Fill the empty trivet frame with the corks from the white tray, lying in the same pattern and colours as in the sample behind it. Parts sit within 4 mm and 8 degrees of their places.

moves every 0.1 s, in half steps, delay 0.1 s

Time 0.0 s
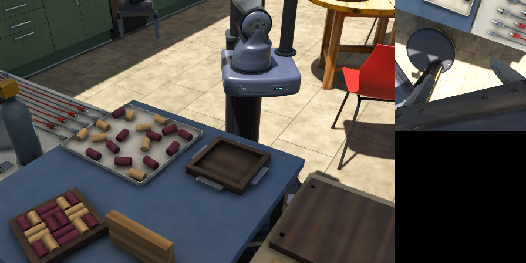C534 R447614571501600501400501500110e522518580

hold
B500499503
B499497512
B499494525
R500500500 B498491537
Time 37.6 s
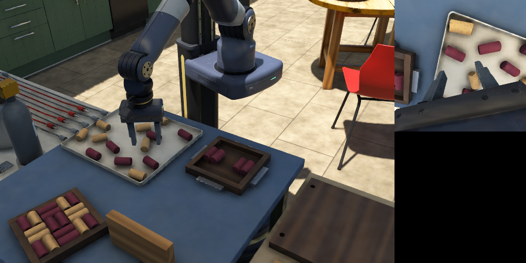C534 R459652465501600501400501503058e497546524

R413504517500536500500
R415504517499536502500
R413506517501538503500
R413508517502538501500
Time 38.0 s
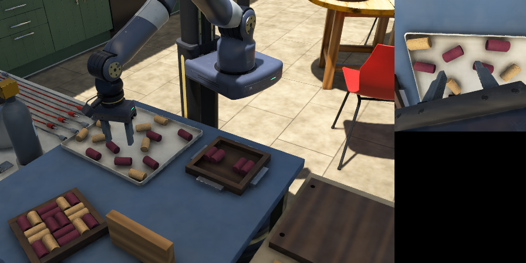C534 R439653468501600500405501531058e487552525

R414512515500536500500
R426516514499532502500
R450518510499528502500
R475514505500520500500
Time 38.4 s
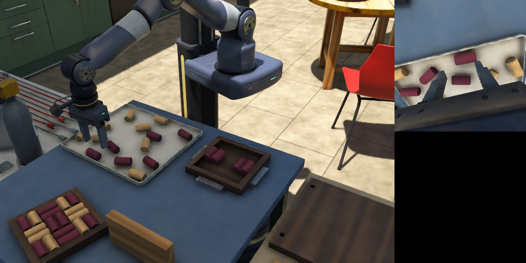C534 R422657471501600501416500555058e477563526

R492506503500510500500
hold
hold
hold
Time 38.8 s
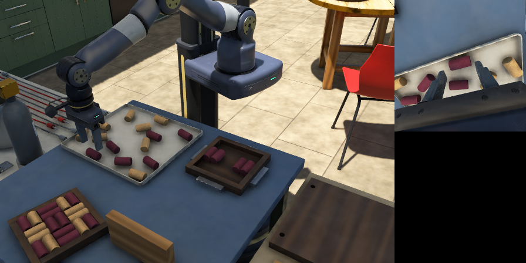C534 R420658471501600501420501561058e474566526

hold
R503498499
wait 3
R502516501
R500532500
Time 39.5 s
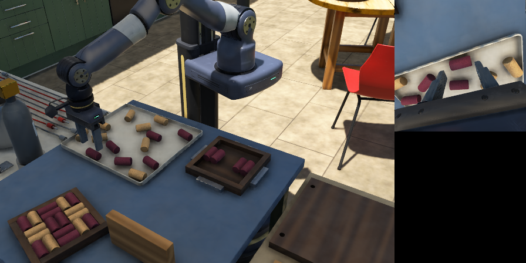C534 R420658471501600501420501560058e474566526

R500530500
R501516503
R503508504
R502502501
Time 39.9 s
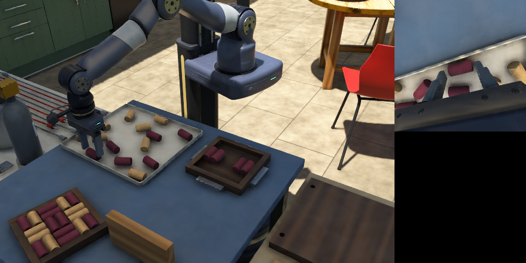C534 R420664471501600501420501560058e473569525

hold
R502498501500502500485
hold
hold
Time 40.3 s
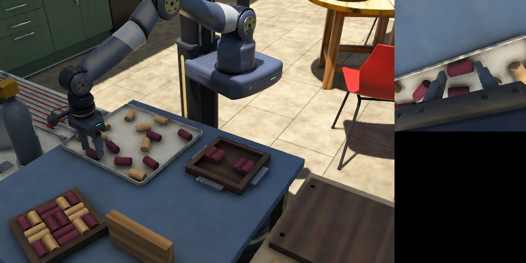C534 R420664471501600501421501561057e473569525

hold
hold
hold
R502482501500500500495
R504464500
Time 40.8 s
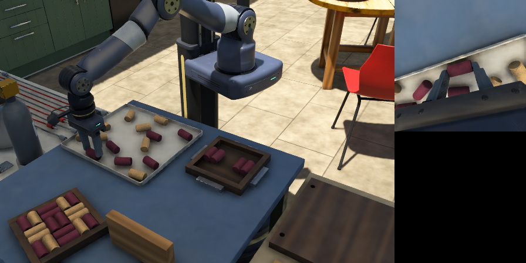C534 R420664471501600501421501561047e473569525

R523452498499498502500
R548452498
R578458497
R598468496501498498500
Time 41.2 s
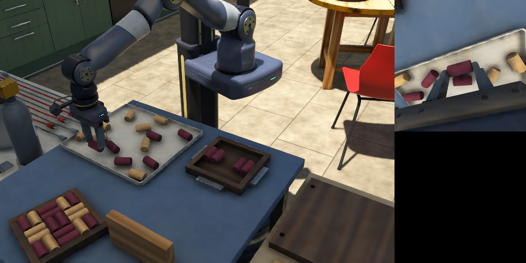C534 R425656471500600500420500560047e478561526

R606476493
R611482493
R611488493
R610492495500498500500
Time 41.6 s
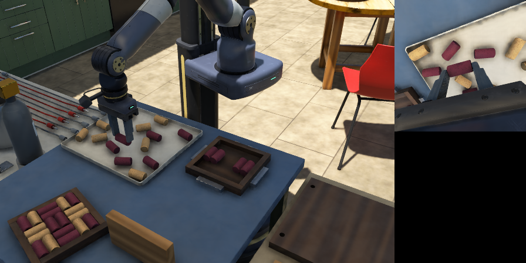C534 R447650470501600500420500560047e490547527

R610494495
R613494494
R608496494501498498500
R608498494
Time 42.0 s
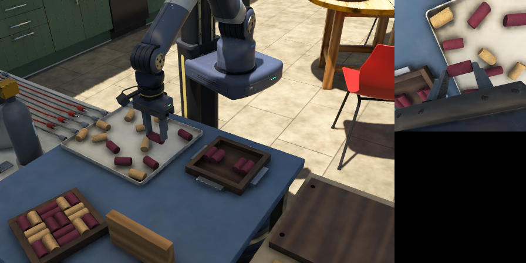C534 R471649468500600500419500559047e503539528

R608500494499498497500
R613502494
R613504494500498500500
R608504494500498500500
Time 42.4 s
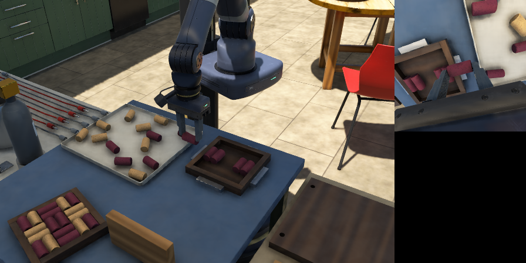C534 R496649467501600500418500558047e515535528

R607506496
R607508496
R606512493501498498500
R604516494
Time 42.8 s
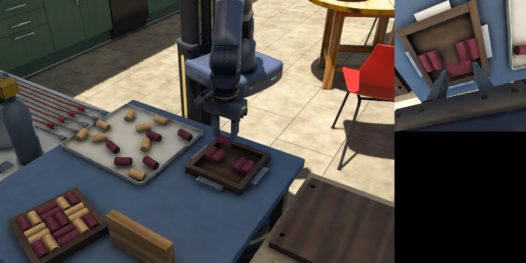C534 R520651466500600500418500557047e526534527

R578520497
R550520498498498499500
R523512498
hold
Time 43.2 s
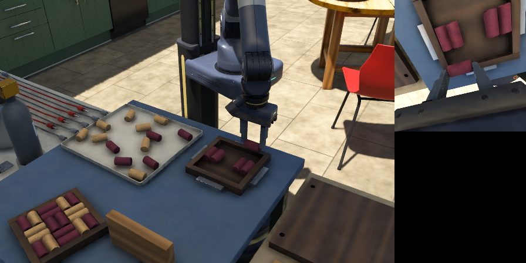C534 R537655465500600501417500556047e535536524

hold
hold
hold
hold
R496498503
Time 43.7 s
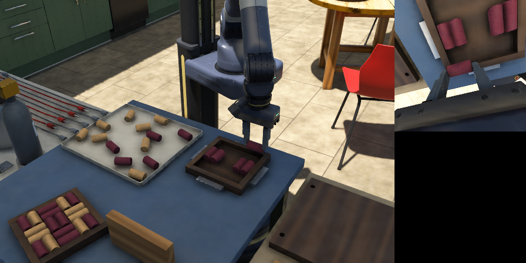C534 R538655464501600500417501556047e535536524

hold
hold
hold
R497512501
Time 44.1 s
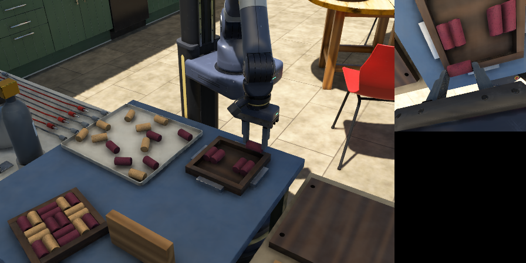C534 R538655465501600500417501556047e535536524

R496524503
R496530503
R499528502
R500522500
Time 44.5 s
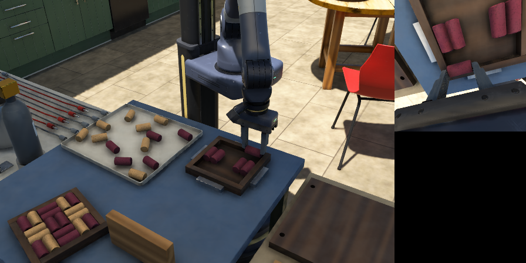C534 R537661465501600500417500556047e535538521

R503512499
R502504501
hold
R499500502
hold
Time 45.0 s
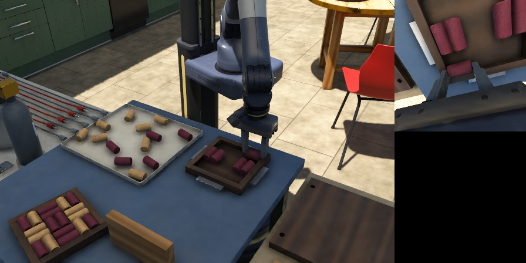C534 R537663465501600500417500556047e535540520

R500500500500500500510
R500500500500500500507
hold
hold
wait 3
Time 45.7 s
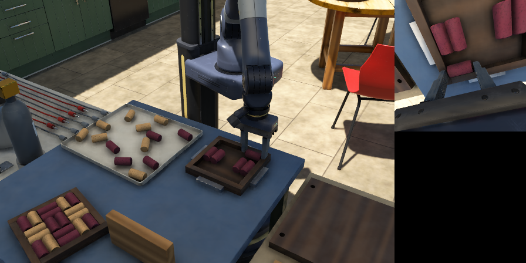C534 R537663465501600500417500556054e535540519

R499498502
R499496502500500500504
R499486502
R496476503
R481466515
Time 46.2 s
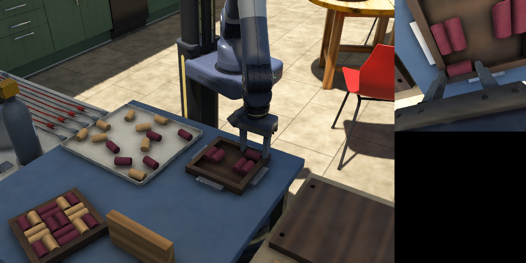C534 R537662465501600500417500556058e535539520

R460462529500502500500
R439468545
R425478556500502500500
R418484559500502500500
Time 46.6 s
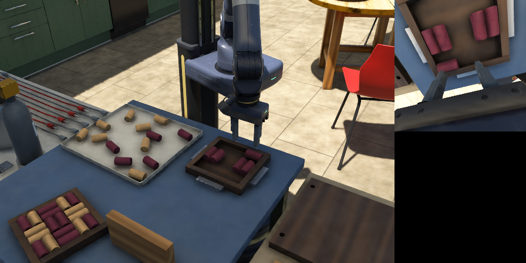C534 R529655470501600500417501556058e531533527

R420488560500502500500
R419492562
R417496561502504501500
R417498561
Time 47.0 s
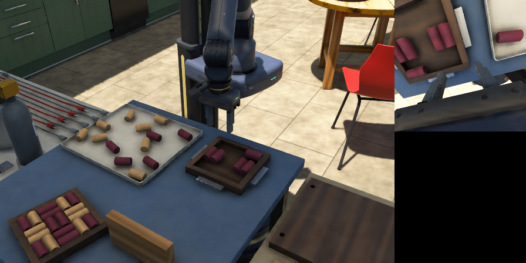C534 R511652484501600500418501557058e522528536

R416500560499502502500
R418502559499502502500
R417504561
R418504559502504501500
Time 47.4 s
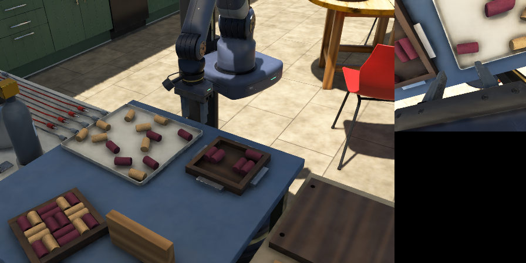C534 R493652497501600500419501559058e514526543

R418506559
R417512561501502503500
R423516555501502503500
R440520544
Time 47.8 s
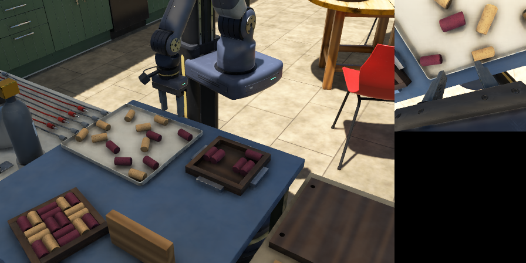C534 R475654510501600500421501561058e505526548

R461522528500502500500
R483514512
hold
R500500500501500503500
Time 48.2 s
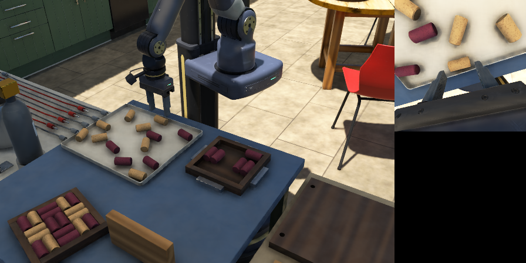C534 R466658517502600500421502562058e498528549

hold
hold
hold
hold
R503498499
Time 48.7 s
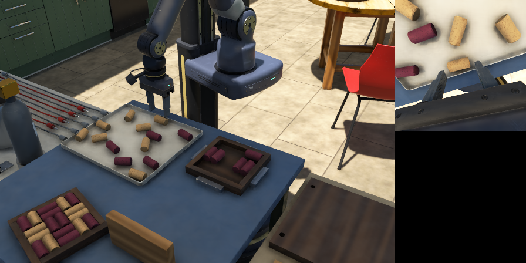C534 R466658517501600500421500562058e498528549

hold
R503500499
hold
hold
hold
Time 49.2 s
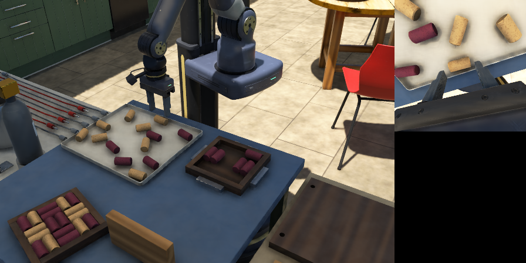C534 R466658517501600500421500562058e498528549

R502514501
R503528499
R503528499
R503518499
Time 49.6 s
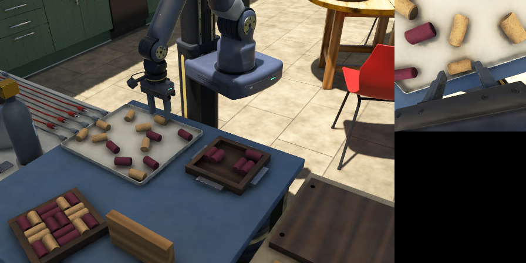C534 R466662516501600500421500562058e496530547

R502508501
hold
hold
R500500500500500500485
hold
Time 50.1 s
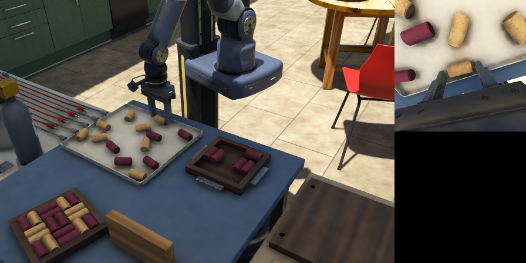C534 R466664516501600500421500562058e495531546

hold
hold
hold
hold
R502480501500500500495
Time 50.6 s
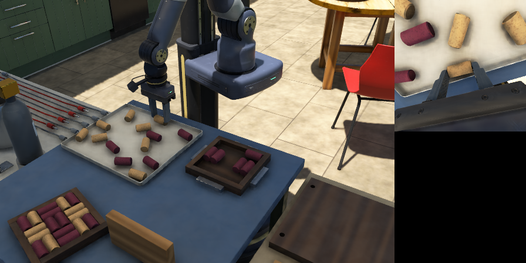C534 R466664516501600500421500562047e495531545

R504462497
R517452488
R533452474500498500500
R553458457
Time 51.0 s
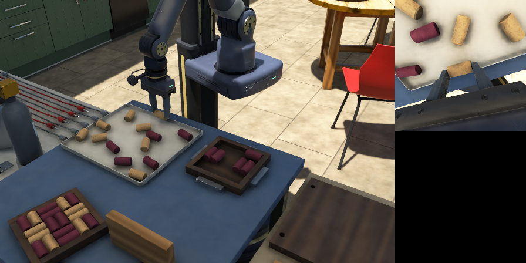C534 R468657515501600500421500562047e499528549

R569468443500498500500
R577478436
R581486433499498497500
R581490433499496497500
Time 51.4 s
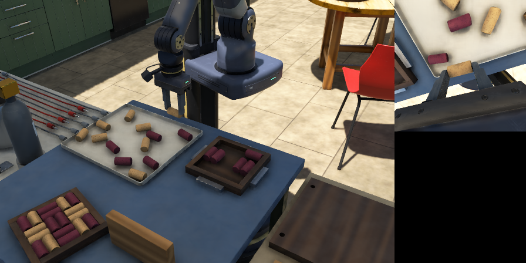C534 R481650504500600501420499561047e510525547

R580494435
R581498433498498499500
R584500432
R584502432499498497500
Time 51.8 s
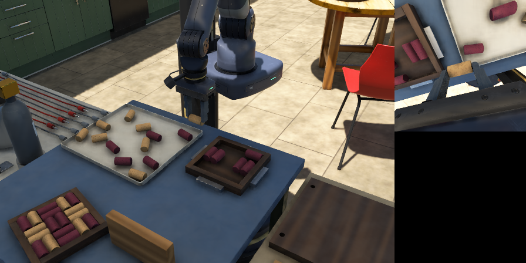C534 R499648489500600501419500559047e518526541

R578506434
R578508434500498500500
R580510435500496500500
R580514435
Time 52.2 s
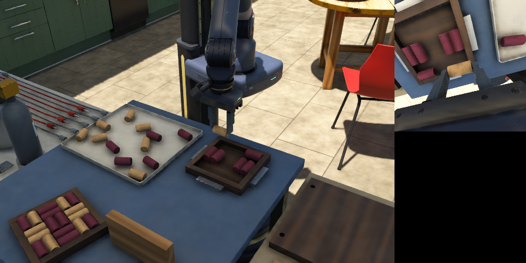C534 R517650474500600501418500558047e525530532

R574518439498498499500
R557522455498498499500
R537522472
R516512486
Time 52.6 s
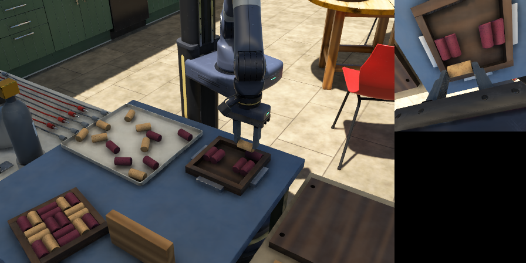C534 R532654461500600501417500556047e532537523

hold
hold
R498500504
R498502504500498500500
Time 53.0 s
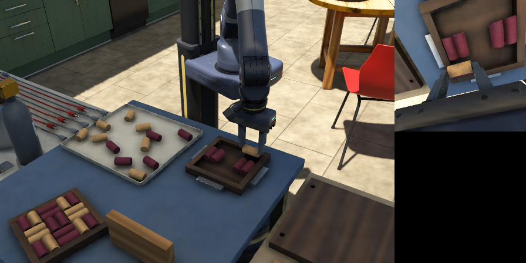C534 R534655459501600500417500556047e533539521

R495512502
R492524503
R495530502
R499528502
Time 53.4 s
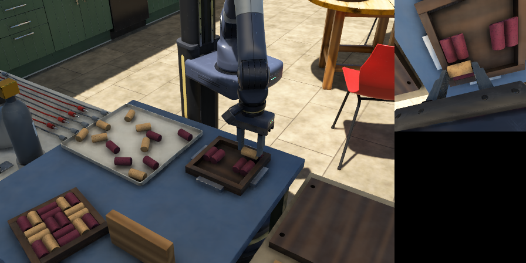C534 R534658460501600500417500555047e533540520

R502520501
R503512499
hold
hold
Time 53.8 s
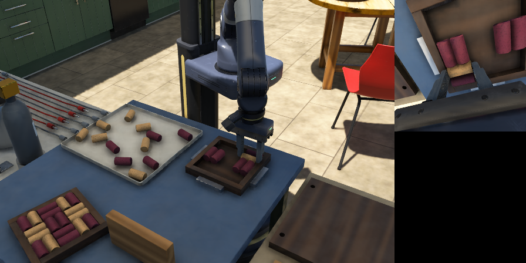C534 R534663459501600500417500555047e533542517

R499500502
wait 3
R499500502500500500510
R499500502500500500507
hold
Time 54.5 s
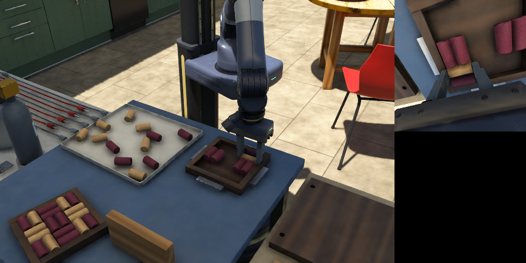C534 R534663459501600500417501555051e533542517

hold
R500492500500500500504
R500480500
R487470504
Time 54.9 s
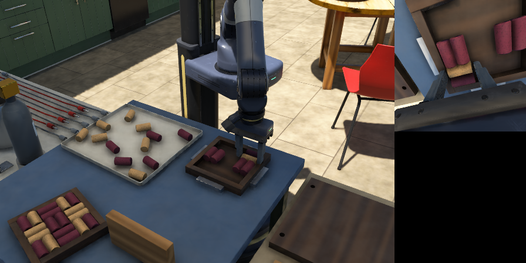C534 R534663459501600500417501555057e533542517

R464464509500504500500
R436466515500506500500
R414474519500506500500
R400480521500508500500
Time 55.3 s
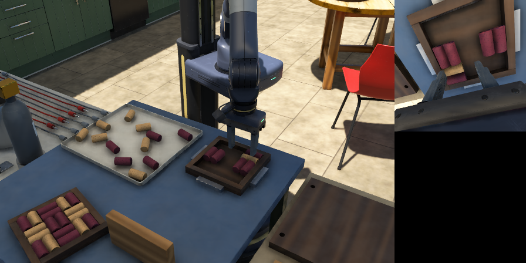C534 R526656461501600500418501557058e529538521

R397486522500508500500
R394490523500508500500
R397492522502508501500
R395494521501506503500
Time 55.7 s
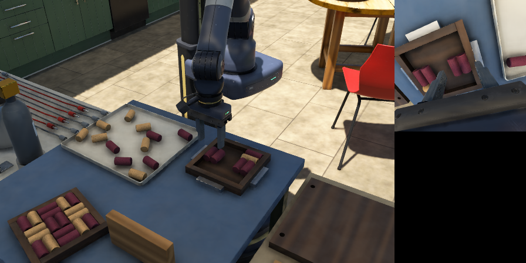C534 R504653465502600500422501562058e518536525

R397496522499506502500
R397498522500508500500
R397500522500508500500
R397500522499508502500
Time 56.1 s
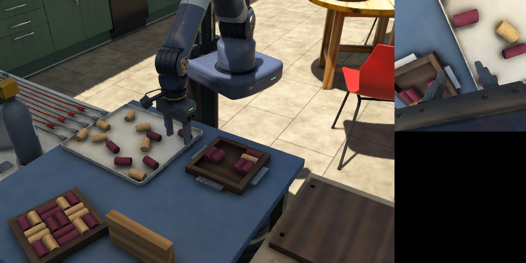C534 R481652470502600500425501566058e507538528

R399502523501506503500
R397504522501506503500
R397506522500508500500
R400508521500508500500
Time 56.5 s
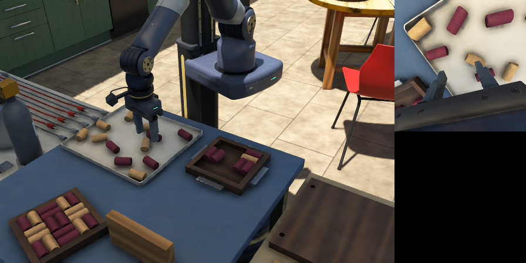C534 R458653474501600500429500570058e495542529

R399512523499508502500
R415516517499506502500
R442520513499506502500
R470516507
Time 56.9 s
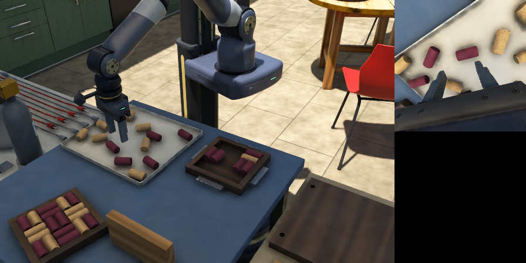C534 R437656479502600500433501574058e484550530

R489506504
hold
hold
hold
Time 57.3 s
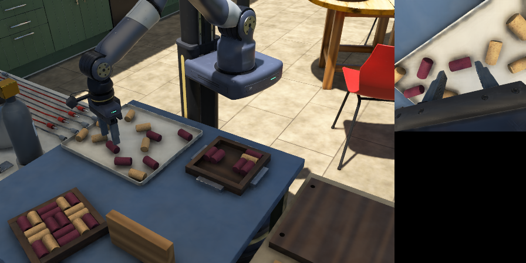C534 R432658479501600500434501575058e481552530

hold
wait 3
R504514502
R504530502
R502530501
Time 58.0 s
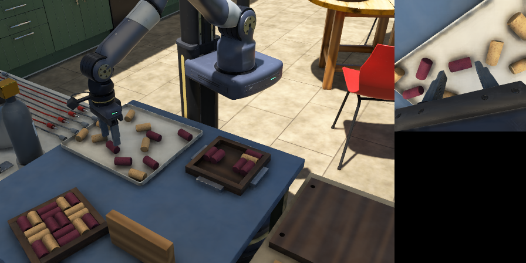C534 R433660480501600500434501575058e481553530

R502518501
R502508501
R502502501
hold
